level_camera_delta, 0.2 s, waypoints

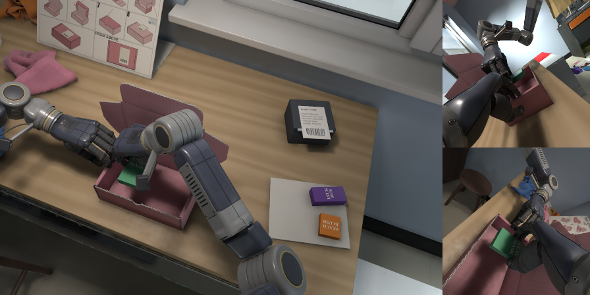R -139 701 430, 5 99 15, -94 0 34, 45, tips 15 16 124, 24 76 126, 7 77 125, -10 42 56, -22 41 51. L -229 734 450, 51 84 -18, -79 54 29, 23, tips 15 -28 124, 20 -66 125, 4 -66 125, -12 -67 121, -27 -68 109. Base. Camera 807, 7 82 57, 100 -8 0

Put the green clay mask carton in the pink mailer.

R500529500500501500486t501512499i499494499m500494499r500500500l501500501 L499505501500500502497t500499500i501503499m500504500r500500500l500500500 B500500500
